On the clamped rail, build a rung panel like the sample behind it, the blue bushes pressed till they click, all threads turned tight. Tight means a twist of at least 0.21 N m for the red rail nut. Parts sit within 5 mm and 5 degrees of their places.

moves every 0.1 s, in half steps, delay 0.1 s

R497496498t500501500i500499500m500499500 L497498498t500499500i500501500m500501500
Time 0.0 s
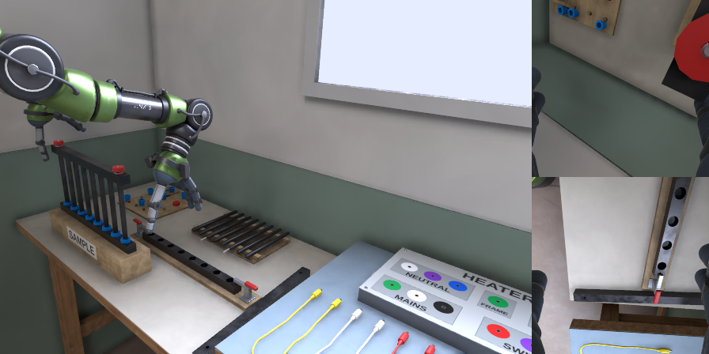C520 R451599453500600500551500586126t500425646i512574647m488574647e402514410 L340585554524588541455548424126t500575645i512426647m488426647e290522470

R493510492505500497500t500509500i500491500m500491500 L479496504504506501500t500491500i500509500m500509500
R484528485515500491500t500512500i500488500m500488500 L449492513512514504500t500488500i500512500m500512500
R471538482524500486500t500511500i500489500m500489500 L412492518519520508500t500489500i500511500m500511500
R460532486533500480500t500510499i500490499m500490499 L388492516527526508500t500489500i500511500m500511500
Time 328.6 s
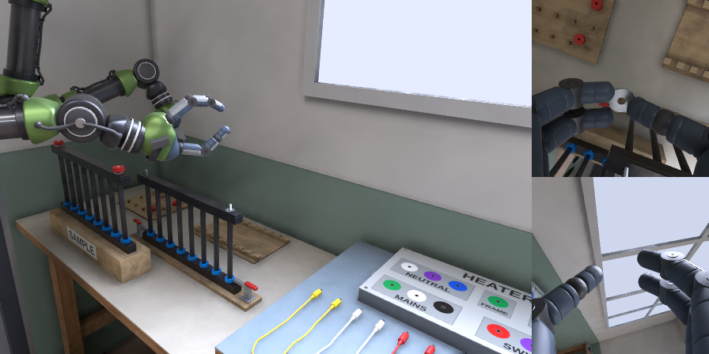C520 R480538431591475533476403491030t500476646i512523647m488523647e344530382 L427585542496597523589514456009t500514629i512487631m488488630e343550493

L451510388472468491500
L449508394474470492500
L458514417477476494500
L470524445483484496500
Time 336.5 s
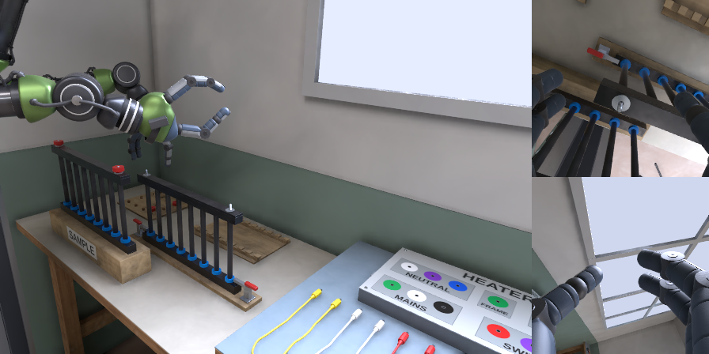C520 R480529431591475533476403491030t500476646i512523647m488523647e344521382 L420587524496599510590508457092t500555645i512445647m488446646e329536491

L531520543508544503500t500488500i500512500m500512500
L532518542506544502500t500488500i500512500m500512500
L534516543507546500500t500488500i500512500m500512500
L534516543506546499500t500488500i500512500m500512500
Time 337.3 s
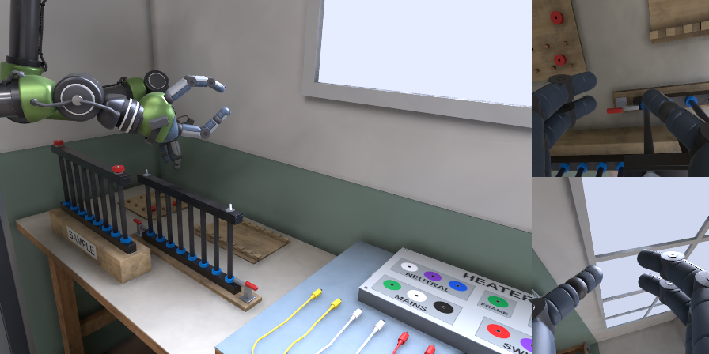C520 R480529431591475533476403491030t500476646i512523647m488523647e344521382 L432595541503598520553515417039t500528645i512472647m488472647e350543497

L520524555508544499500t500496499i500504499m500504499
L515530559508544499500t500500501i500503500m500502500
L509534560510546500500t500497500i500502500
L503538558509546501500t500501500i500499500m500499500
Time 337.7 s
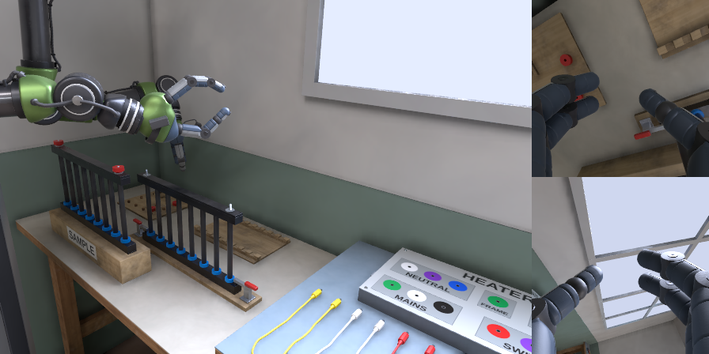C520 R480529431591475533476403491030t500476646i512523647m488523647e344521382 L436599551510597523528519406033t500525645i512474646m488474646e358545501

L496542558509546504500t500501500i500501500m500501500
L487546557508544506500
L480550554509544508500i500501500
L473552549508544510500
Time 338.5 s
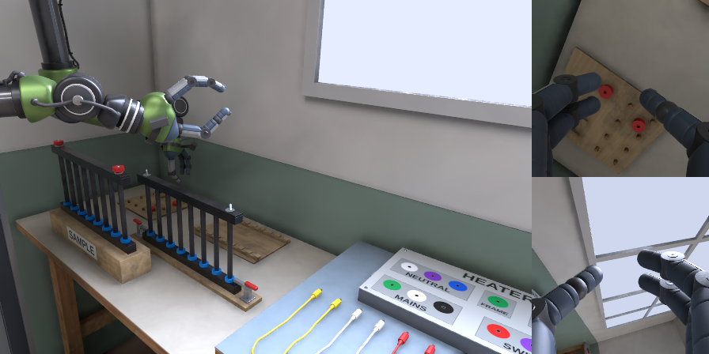C520 R480529431591475533476403491030t500476646i512523647m488523647e344521382 L430617570516596523472527408033t500526645i512476646m488476646e369545511

L442554523499542516500
L438552515495542518500
L436550511492542519500
L435544506490540518500
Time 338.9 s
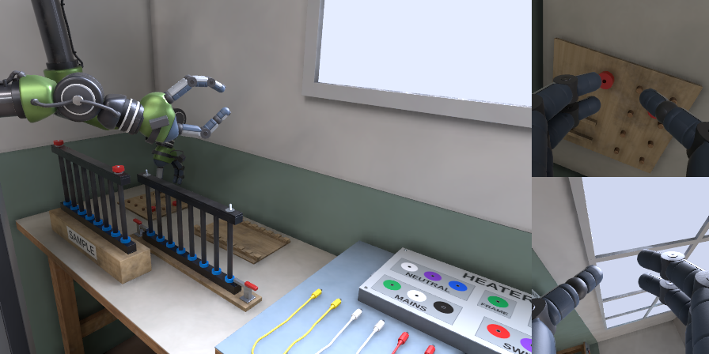C520 R480529431591475533476403491030t500476646i512523647m488523647e344521382 L420627575512598518446522419033t500526645i512476646m488476646e371545514

L436542501486540517500
L435538496484538516500
L439538494483536515500
L453546494486528512500
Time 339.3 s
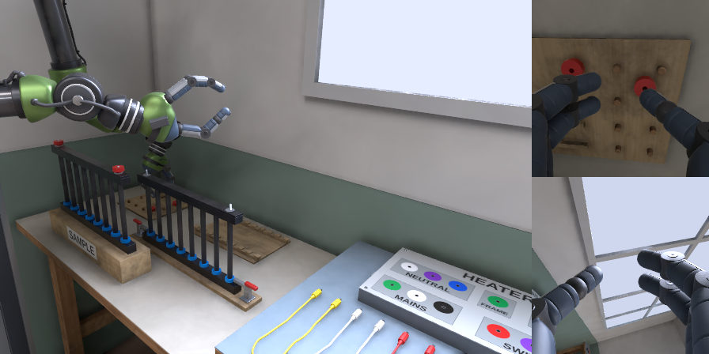C520 R480529431591475533476403491030t500476646i512523647m488523647e344521382 L408636575506600507425509434033t500526645i512476646m488476646e373545517

L470550494492518509500
L485536497
L495518497
hold
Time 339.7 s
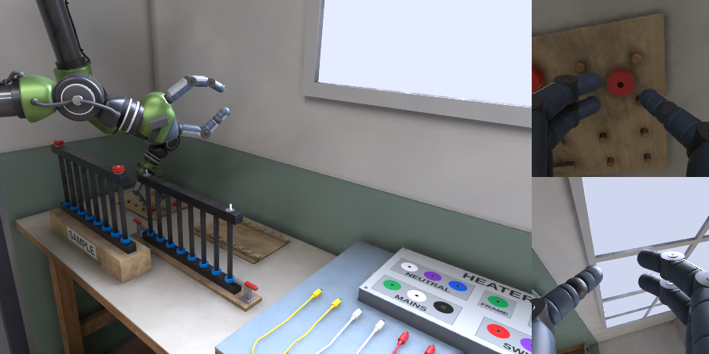C520 R480529431591475533476403491030t500476646i512523647m488523647e344521382 L401644574500600500417500445033t500526645i512476646m488476646e375544522

L500500500500500500500
L500498500
hold
hold
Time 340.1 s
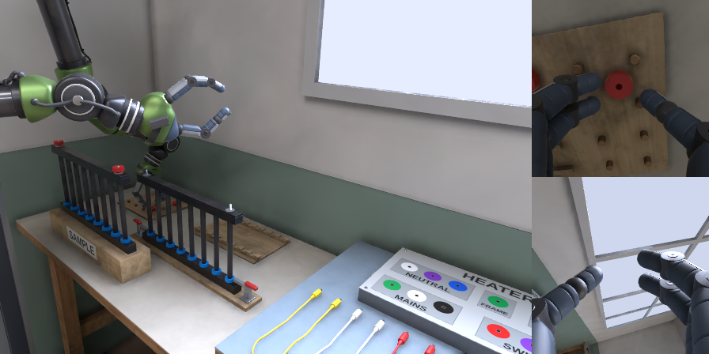C520 R480529431591475533476403491030t500476646i512523647m488523647e344521382 L401644574500600500417500445033t500526645i512476646m488476646e375544522

hold
L500498497
hold
hold
L498498499
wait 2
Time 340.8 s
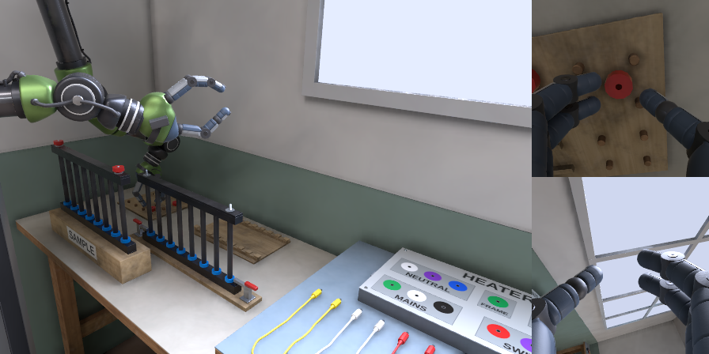C520 R480529431591475533476403491030t500476646i512523647m488523647e344521382 L401644574500600500417500445033t500526645i512476646m488476646e375544522

L498502499
L498512499
L498524499
L497528500
L497526500
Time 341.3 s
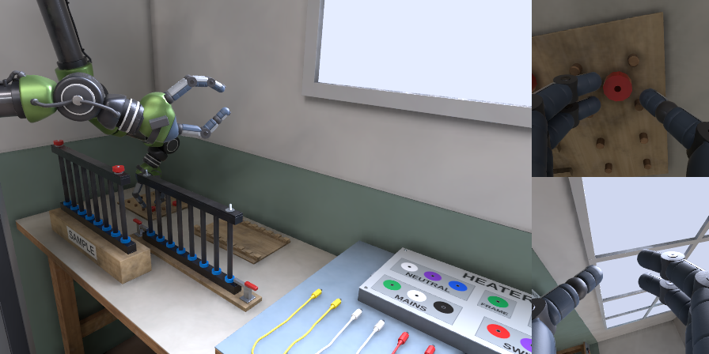C520 R480529431591475533476403491030t500476646i512523647m488523647e344521382 L401646574500600500417500445033t500526645i512476646m488476646e376544523

L498516499
hold
hold
hold
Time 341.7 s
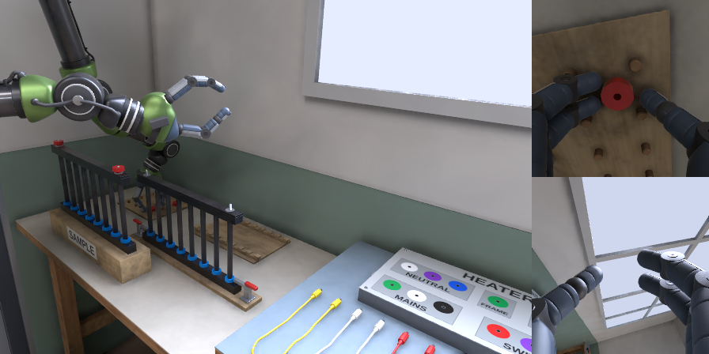C520 R480529432591475533476403491030t500476646i512523647m488523647e344521382 L401650574500600500417500445033t500526645i512476646m488476646e377543525

Rt500501500i500499500m500499500 Lt500496500i500503500m500503500
R498498499t500505498i500496499m500496499 Lt500489500i500510500m500510500
Rt500501500i500499500m500499500 L500500500t500495499i500503500m500503500
Rt500506498i500495499m500495499 Lt500498500i500502500m500501500
Rt500499500i500500501m500500501 Lm500504500
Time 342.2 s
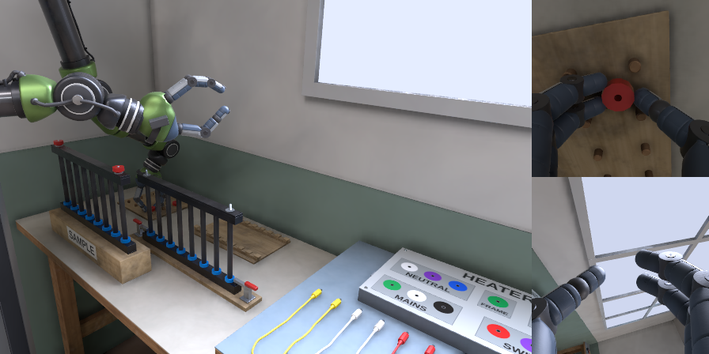C520 R480529431591475533476403491025t500479645i512521646m488521646e344521382 L401650574500600500417500445021t500519645i512480647m488481646e377543525

Rt500499500 Lm500504500
Rt500498501i500502500m500502500
R501504498502500501500t500499501 L498494499t500496499i500502499
R509530497507502507500 L500466500t500489496i500508498m500506498
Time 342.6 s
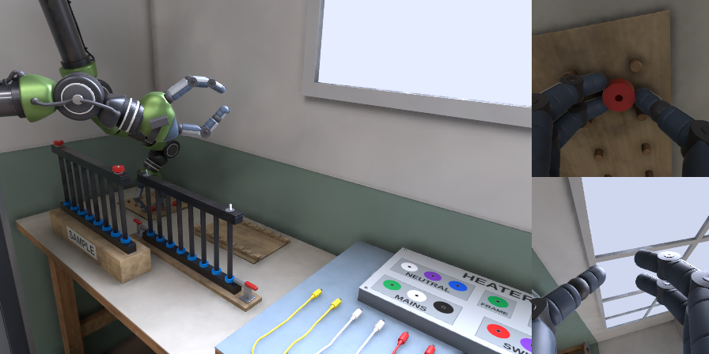C520 R480529431591475533476403491025t500478645i512521647m488521647e344521382 L401650574500600500417500445022t500520645i512480646m488483647e378543525

R519562497513506516500 L504436501502498501500t500483493i500513496m500512496
R527592497518508523500 L527420504512490501500t500482492i500514495m500514494
R531610495522510528500 L551424507522482500500t500482492i500516494m500516493
R532618493524510532500 L571438506530476499500
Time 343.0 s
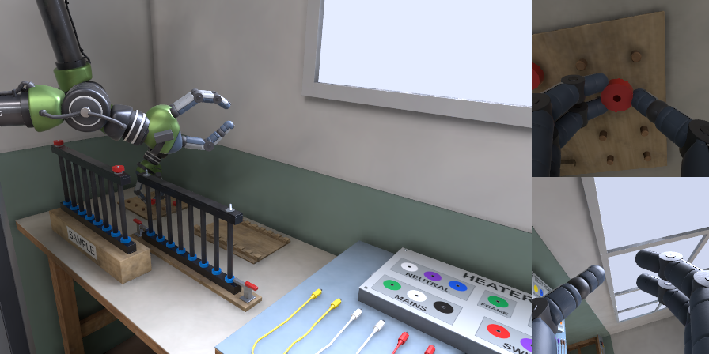C520 R483538431594480529484402486026t500478645i512521646m488521646e347524384 L402641575500600502418501443017t500517644i512481646m488483646e374544520

R531620495525512534500 L583450504534472497500t500483493m500515494
R527622497524512536500 L584456498533470494500
R524622497524512536500 L585456491532468493500t500486494i500513495m500513495
R519622497522512535500 L583454479528466491500t500484494i500514495m500514495
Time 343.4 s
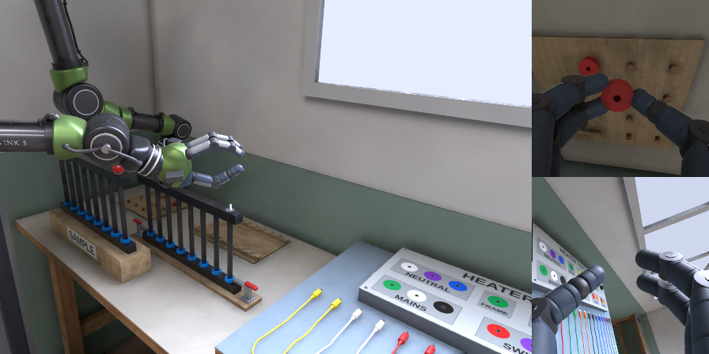C520 R489560430598495520501404471026t500478645i512521646m488521646e354529387 L416631576499598522428515432017t500516644i512482646m488484646e374545516

R516622499519510535500 L581450468527464489500t500486494i500513495m500513495
R510622500518508537500 L577448459524464487500t500484494i500515495m500514495
R506624499517506539500 L575446448522462486500t500483493i500515494m500515494
R499624502516504540500 L569444436517460485500
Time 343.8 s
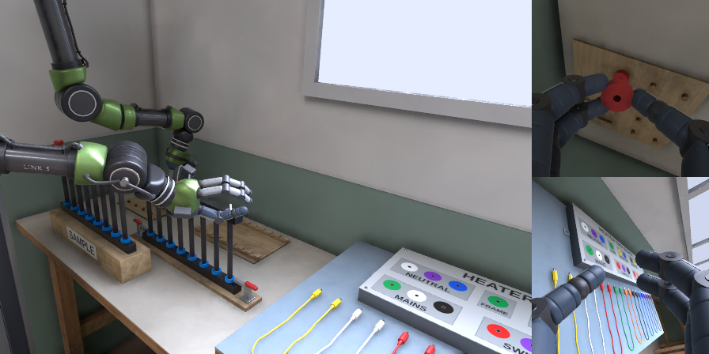C520 R492583430598515514519411458026t500478645i512521646m488521646e361535391 L431622572498592539446531422017t500517644i512482646m488484646e375545514

R492622504513502541500 L564444425515460486500
R486618510515500542500 L556442412512458486500
R481614513515496542500 L549442402507458486500
R473608518517492541500 L541444392505458486500
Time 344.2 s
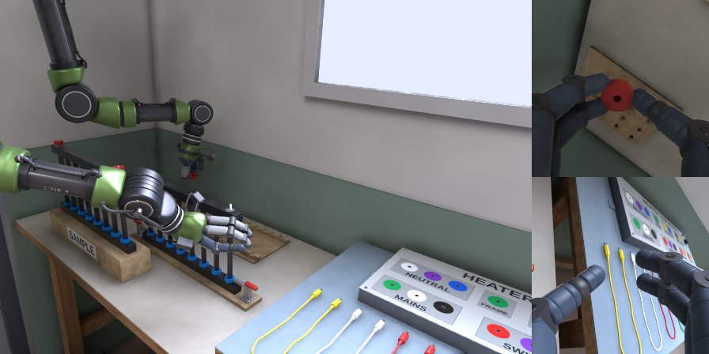C520 R491606431592537514539423450026t500478645i512521646m488521646e369539396 L444612559494588547469544415017t500517644i512482646m488484646e374545512

R468598522519488540500 L533444386501458488500
R465586526521486536500 L523446382497460491500
R462572530524482532500 L513448380493460493500
R462556534528480529500 L504450379490462493500
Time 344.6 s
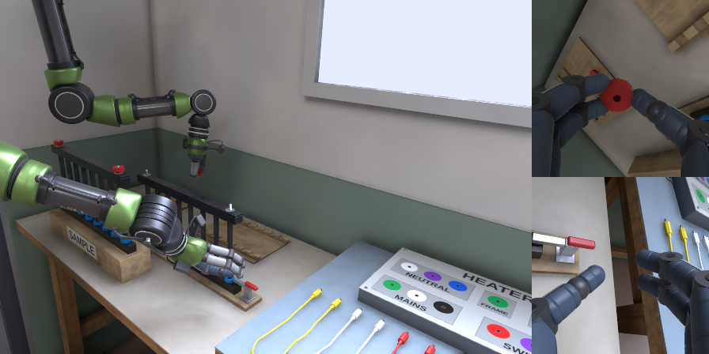C520 R486625435579556525559441445026t500478645i512521646m488521646e378542400 L450602539488588547495547412016t500516644i512482645m488484646e373545509

R462540534532480524500 L496452380489464495500
R465524536533480518500 L489452380487466498500
R468512536536480515500 L484454379486466500500
R472498537539480510500 L488458377486466500500
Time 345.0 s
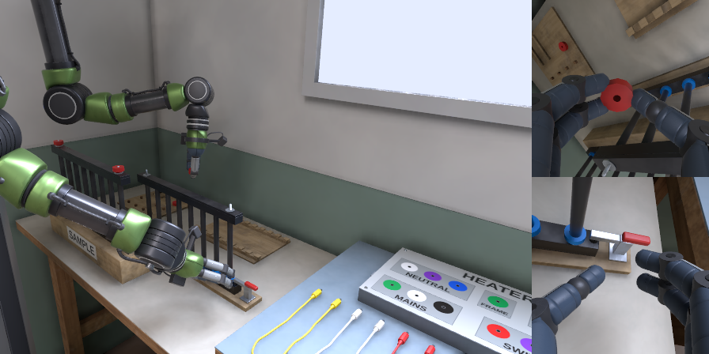C520 R479634442566561545574462444026t500478645i512521646m488521646e385544403 L450593517482591538517541410016t500516644i512482645m488484646e372545508

R477488533541482507500 L496462376487464498500
R483478527542486502500 L514472378487460494500
R487470522543488501500 L531480382485458490500
R493462517544490496500 L550490393486458485500
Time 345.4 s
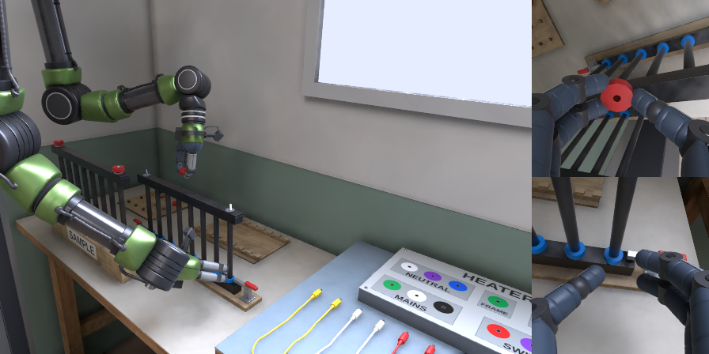C520 R475632448557550566581480445026t500478645i512521646m488521646e392545404 L450586494476593526537534413016t500516644i512482645m488484646e373545507

R496456512543494494500 L566496402488460479500
R499450504543496491500 L580500409488462475500
R503444500542498488500 L588502412488464472500
R506442495542500488500 L589500414485466473500
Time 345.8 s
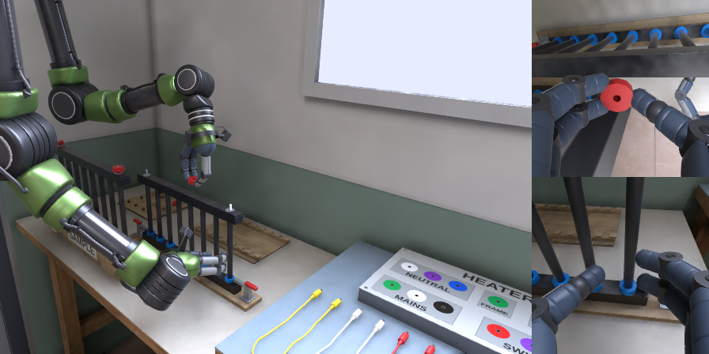C520 R474625451554529579583492445026t500478645i512521646m488521646e398545404 L461585475481597513561522424016t500516644i512482645m488484646e379544504

R512442494541504487500 L587500417485468473500
R519454508531504487500 L570508431487476476500
R526470523518504491500 L548518453491484482500
R519484525 L523518477
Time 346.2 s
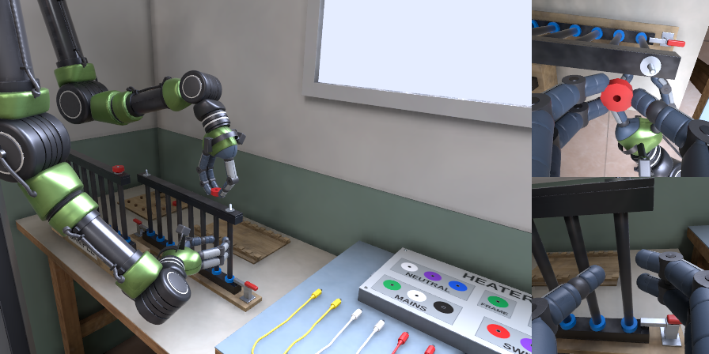C520 R476614451557505582582499443026t500478645i512521646m488521646e404545404 L477586460495600503577506436016t500516644i512482645m488484646e386543500

R509494516504500498500 L509510494
Lt500490497i500510497m500511496
L499500502498500499500
hold
